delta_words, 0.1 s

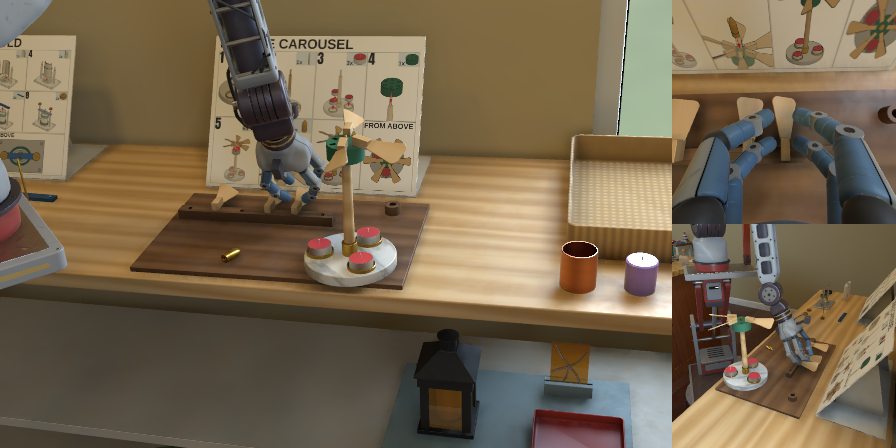R -112 667 1461, 12 85 51, 97 0 -23, 20, tips 18 -18 146, 18 18 146, -18 17 146, -18 -17 146. Base. Camera 731, -3 45 89, 100 7 0

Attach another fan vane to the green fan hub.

R right 1 down 11 near 1 tipaway 0 close 5t500503499i500494498m500495498r500505498 B500500500
